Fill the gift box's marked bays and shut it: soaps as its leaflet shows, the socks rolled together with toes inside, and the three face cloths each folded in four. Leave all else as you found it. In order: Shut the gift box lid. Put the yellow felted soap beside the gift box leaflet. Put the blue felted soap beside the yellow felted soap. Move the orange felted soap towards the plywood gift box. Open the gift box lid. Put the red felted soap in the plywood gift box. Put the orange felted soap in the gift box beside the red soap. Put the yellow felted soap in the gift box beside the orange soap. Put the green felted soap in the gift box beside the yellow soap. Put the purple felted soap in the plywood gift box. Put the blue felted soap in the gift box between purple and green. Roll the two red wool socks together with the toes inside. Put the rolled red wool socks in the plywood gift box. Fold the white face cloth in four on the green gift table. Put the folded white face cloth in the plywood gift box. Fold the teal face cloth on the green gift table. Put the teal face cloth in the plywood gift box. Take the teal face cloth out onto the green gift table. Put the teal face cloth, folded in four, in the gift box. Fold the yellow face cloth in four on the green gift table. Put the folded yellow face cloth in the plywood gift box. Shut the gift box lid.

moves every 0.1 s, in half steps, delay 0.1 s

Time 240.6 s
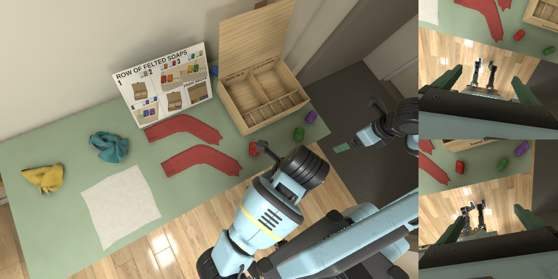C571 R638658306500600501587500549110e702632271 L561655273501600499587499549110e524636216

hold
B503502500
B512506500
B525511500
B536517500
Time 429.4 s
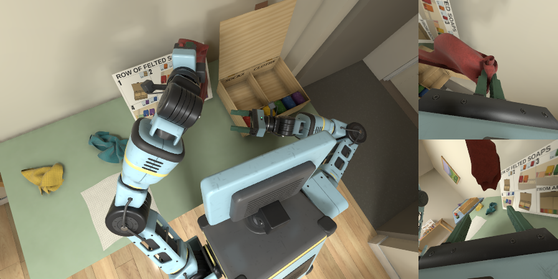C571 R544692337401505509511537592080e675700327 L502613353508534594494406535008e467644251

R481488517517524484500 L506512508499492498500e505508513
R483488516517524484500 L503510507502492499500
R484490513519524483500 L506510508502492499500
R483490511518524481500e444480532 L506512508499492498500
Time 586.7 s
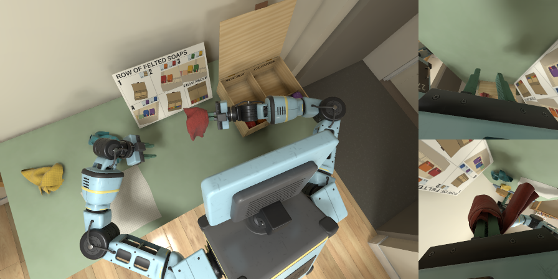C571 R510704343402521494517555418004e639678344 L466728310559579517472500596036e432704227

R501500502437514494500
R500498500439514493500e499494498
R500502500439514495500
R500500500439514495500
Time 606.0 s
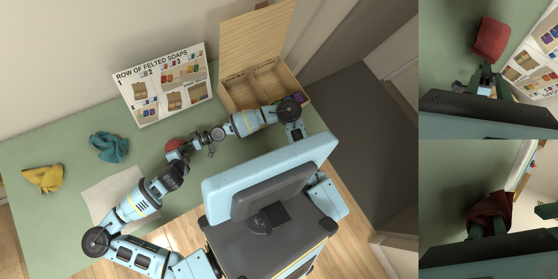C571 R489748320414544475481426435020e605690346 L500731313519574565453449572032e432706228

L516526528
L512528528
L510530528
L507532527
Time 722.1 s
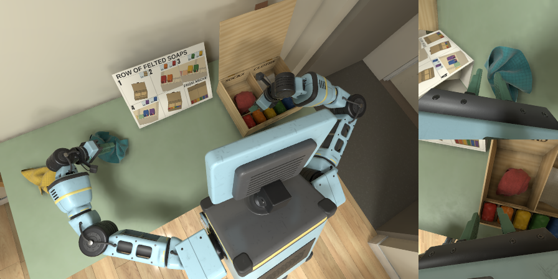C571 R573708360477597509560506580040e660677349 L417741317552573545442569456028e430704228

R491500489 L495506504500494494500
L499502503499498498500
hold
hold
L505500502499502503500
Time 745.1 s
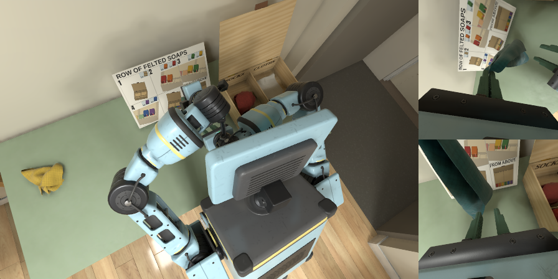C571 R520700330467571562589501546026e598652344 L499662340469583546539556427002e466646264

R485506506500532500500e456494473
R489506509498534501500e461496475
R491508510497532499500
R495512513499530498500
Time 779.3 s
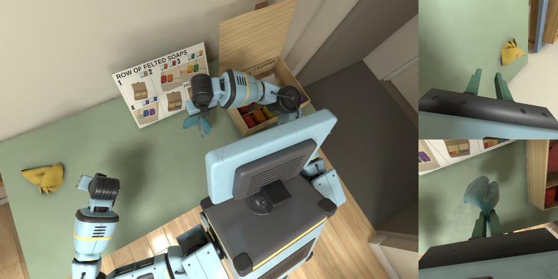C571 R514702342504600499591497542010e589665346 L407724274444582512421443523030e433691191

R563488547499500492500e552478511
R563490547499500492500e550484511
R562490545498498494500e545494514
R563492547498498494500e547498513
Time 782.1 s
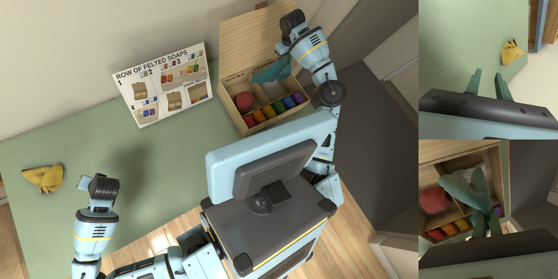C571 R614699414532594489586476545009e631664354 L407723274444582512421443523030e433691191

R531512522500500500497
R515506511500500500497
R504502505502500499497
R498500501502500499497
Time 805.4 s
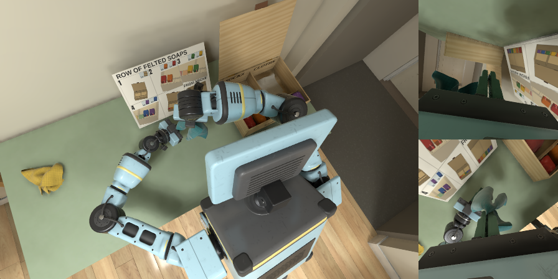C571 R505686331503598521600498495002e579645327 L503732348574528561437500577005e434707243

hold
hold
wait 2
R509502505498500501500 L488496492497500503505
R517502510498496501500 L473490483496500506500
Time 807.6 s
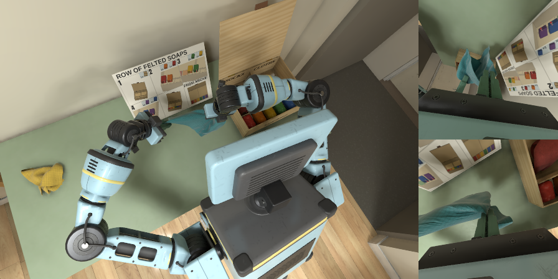C571 R527701342488598514596508528002e609656349 L484694330552574543436500577002e435669233

R510520502506484504500 L516444508489496511500e521470535
R510520502505486502500 L518446507491496510500e519478535
R506516500503490501500 L514456507494498507500e516484528
R504512500502492499500 L509468505497498503500e512488519
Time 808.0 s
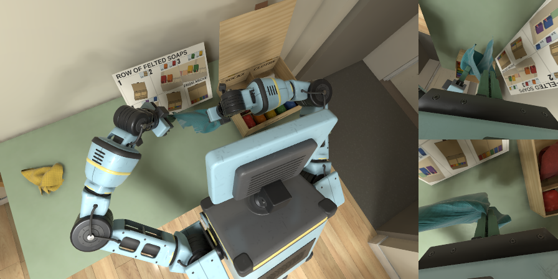C571 R529705342482597516591511539003e613659351 L488683332544581538435500576002e440662240

R505510502 L502482504e506496508
L498490501e501500502
Le497502499
hold
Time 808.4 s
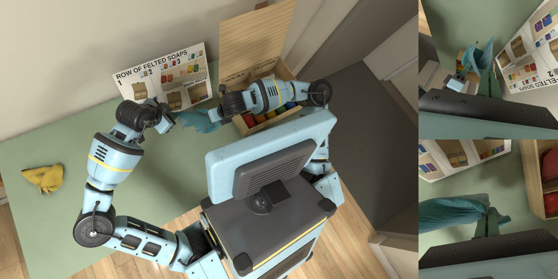C571 R529706342481597516590511542002e614660352 L489680332543582537434500575002e442660243

L496498500500500500500
hold
hold
hold
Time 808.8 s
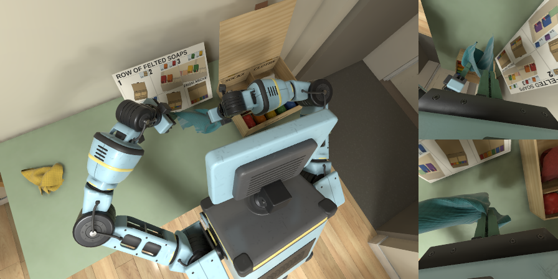C571 R529706342481597516590511542002e614660352 L489680332543583537434500575002e442660243

hold
hold
hold
hold
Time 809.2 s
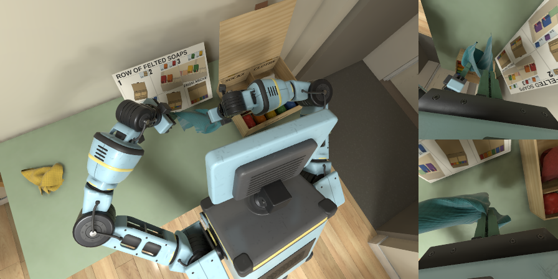C571 R529706342481597516590511542002e614660352 L489680332543583537434500575002e442660243

hold
hold
hold
hold
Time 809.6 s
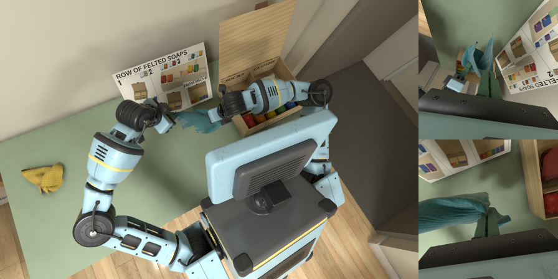C571 R529706342481597516590511542002e614660352 L489680332543583537434500575002e442660243

R502502499499500498523
hold
hold
L500500500
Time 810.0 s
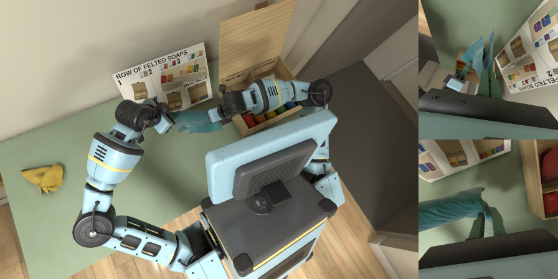C571 R529706342481597515590511542024e614660352 L489680332543582537434500575002e442660243

R500500500502500499500
R506496498505498502500 L503494503500498500500
R511492495509496505500 L504486505498496501500
R517488495514494507500 L507478506497496503500e511492515
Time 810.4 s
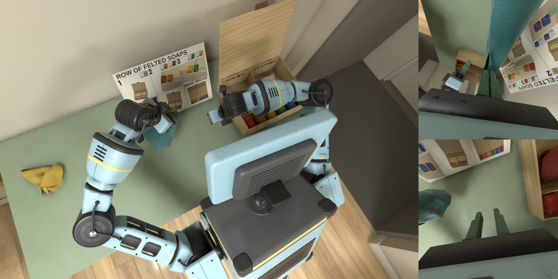C571 R530706342481597517590510543025e615660352 L489679333543582538434500575002e442660243

R523488493518494506500 L509474507497494503500e511496521
R521488489518492507500 L509472507497494503500
R519486488519490509500e523496499 L508472508497494503500
R516488487521490509500e517506504 L510472509497492503500e517486521
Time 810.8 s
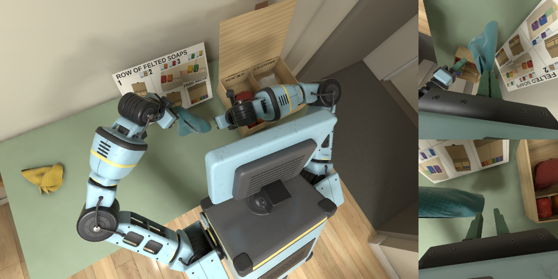C571 R534703340474592529586509550025e620657351 L491673334539584537430500572002e445658247

R514490487521490509500e514504503 L512474508497492503500e517492525
R512490488519490509500e517498499 L513476510495492504500e518488523
R512488486519490509500e513502501 L513474510495490504500
R511490485522490510500e507512506 L513474510497488503500e521484519
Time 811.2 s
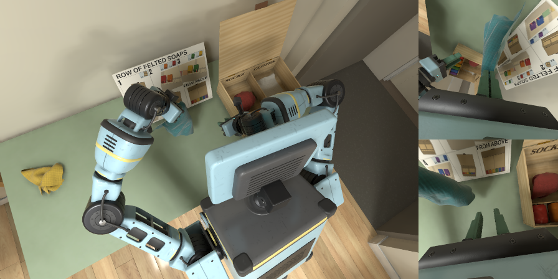C571 R537700337465584541582506557025e624658351 L493667336534587537426500567002e449655251

R511492485521490509500e506508504 L513478510497486503500e517492521
R506492489516492506500 L510482509498488501500
R504494494510494504500 L507488506498492501500
R502498495 L503494503
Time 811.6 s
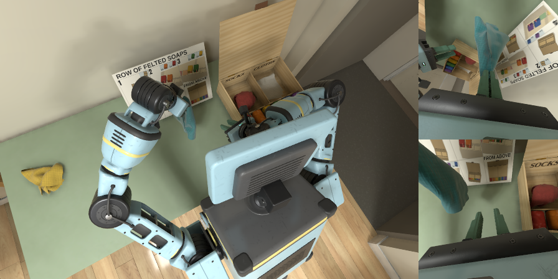C571 R539699334458576549578503563025e626659351 L496663338529588538421500561002e453652255

R501500497501500502500
hold
L500500500
hold
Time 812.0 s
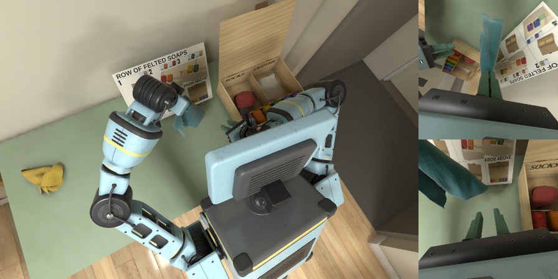C571 R540698333456574550577502564025e626658351 L496662338528588538420500560002e454651256

hold
hold
hold
hold
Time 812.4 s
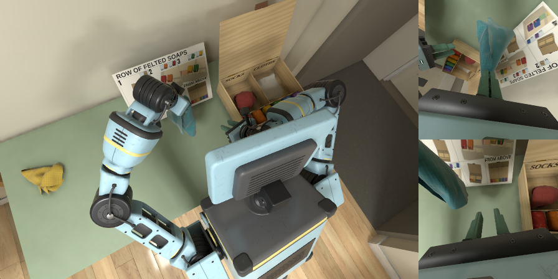C571 R540698334456574550577502564025e626658351 L496662338528588538420500560002e454651256

hold
hold
hold
hold
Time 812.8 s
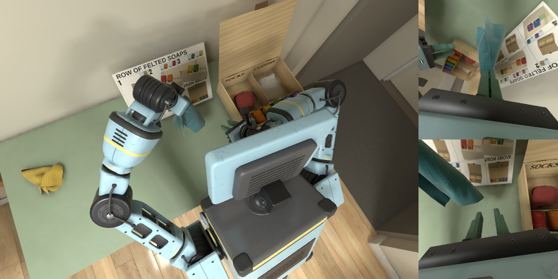C571 R540699334456574550577502564025e626658351 L496662338528588538420500560002e454651256

hold
hold
hold
hold
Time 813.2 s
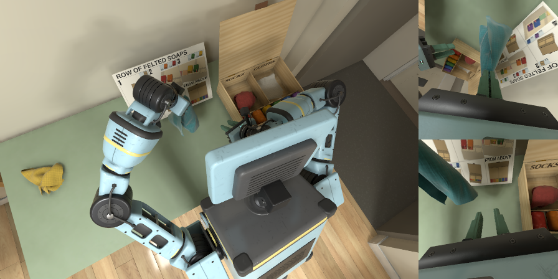C571 R540699334456574550577502564025e626658351 L496662338528588538420500560002e454651256

hold
hold
hold
hold
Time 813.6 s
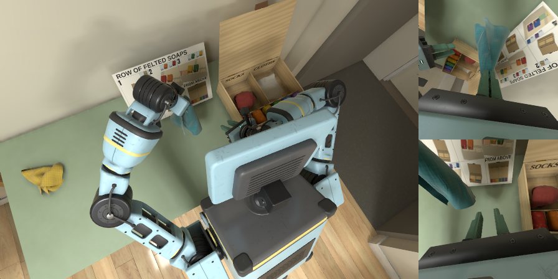C571 R540699334456574550577502564025e626658351 L496662338528588538420500560002e454651256

hold
hold
hold
hold
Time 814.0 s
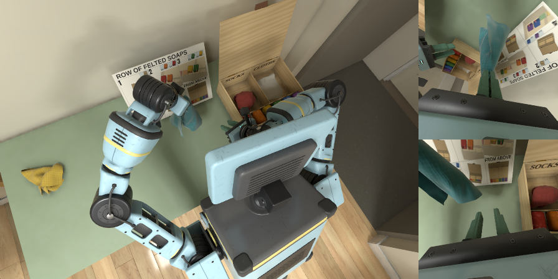C571 R540698334456574550577502564025e626658351 L496662338528588538420500560002e454651256

hold
hold
hold
hold
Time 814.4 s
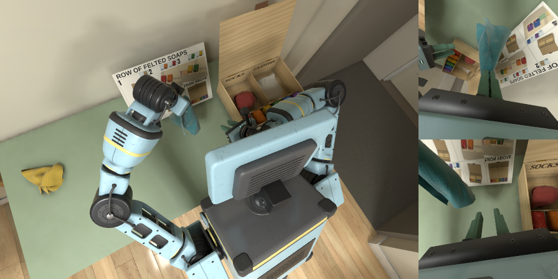C571 R540699334456574550577502564025e626658351 L496662338528588538420500560002e454651256

hold
hold
hold
hold
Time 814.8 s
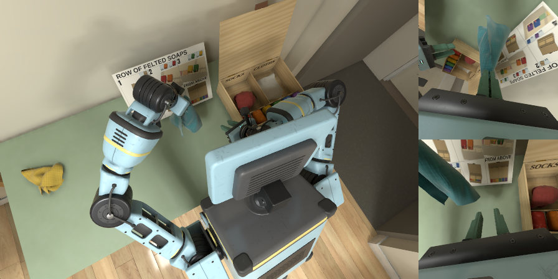C571 R540699334456574550577502564025e626658351 L496662338528588538420500560002e454651256

hold
hold
hold
hold
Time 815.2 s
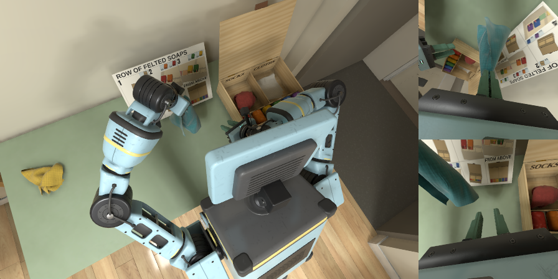C571 R540699334456574550577502564025e626658351 L496662338528588538420500560002e454651256

hold
hold
hold
hold
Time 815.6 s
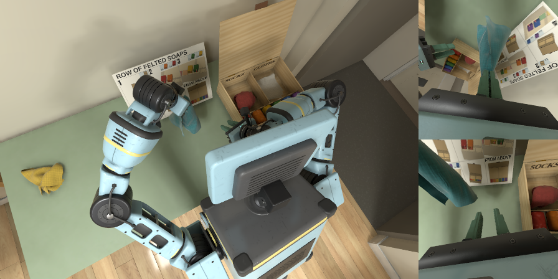C571 R540699334456574550577502564025e626658351 L496662338528588538420500560002e454651256

hold
hold
hold
hold
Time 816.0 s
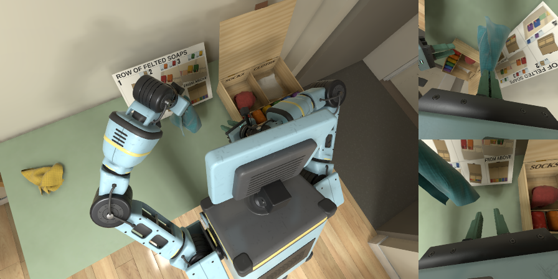C571 R540699334456574550577502564025e626658351 L496662338528588538420500560002e454651256

hold
hold
hold
hold
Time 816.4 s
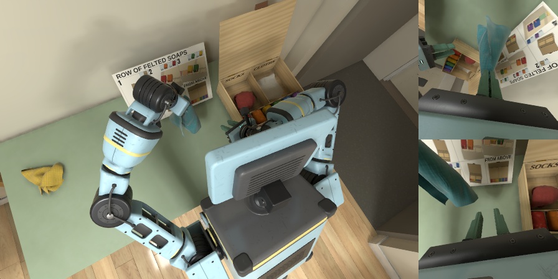C571 R540699334456574550577502564025e626658351 L496662338528588538420500560002e454651256

hold
hold
hold
hold
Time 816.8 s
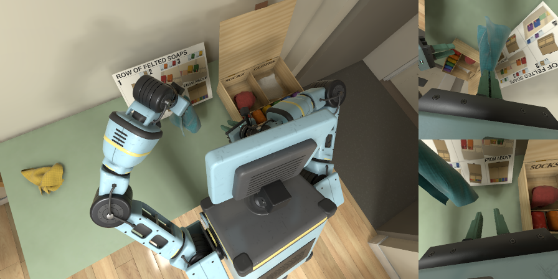C571 R540699334456574550577502564025e626658351 L496662338528588538420500560002e454651256

hold
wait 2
R494500500500496500500 L501500502500496500500
R488502498500490500500 L503500503500490500500
R481502497500486500500 L504500505500486500500
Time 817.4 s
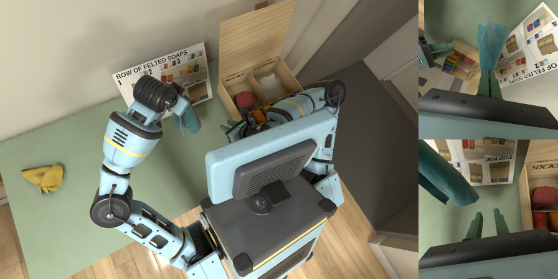C571 R539699334455574549576502565025e626659352 L496662339528588538419500558002e454651256

R479500496502484499500 L504500505500486500500e502502504
R477500497503482501500 L504500505500484500500
R477502497501482502500 L504500505500484500500e500506506
R479502496500484500500 L506500504500484500500
